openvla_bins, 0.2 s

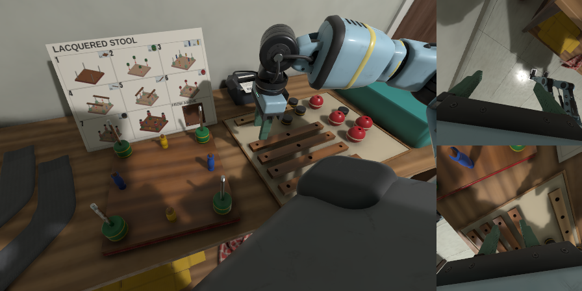R 114 -46 537, -1 68 73, -12 -72 68, 44. L -535 420 26, 0 68 73, 78 -46 43, 110. Base. Head -39 47. Camera 462, 0 -68 -73

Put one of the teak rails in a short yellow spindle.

158 121 145 127 114 111 101 128 128 128 128 128 128 255 128 128 128 128 128
